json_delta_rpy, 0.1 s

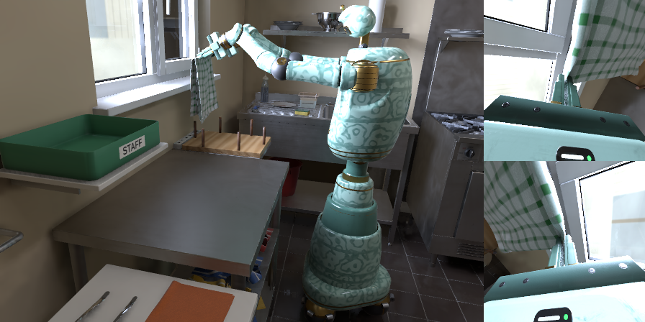R 762 -95 1325, 88 0 -47, 47 0 88, 4. L 764 77 1322, 88 -1 -48, -48 0 -88, 3. Base. Camera 161 1659 1413, 23 -91 -34, -97 -25 3

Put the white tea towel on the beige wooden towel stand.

{"right": {"grip": 0.00}, "left": {"grip": 0.00}, "base": {"forward": 1.0, "left": -6.5, "turn_left": 0.0}}
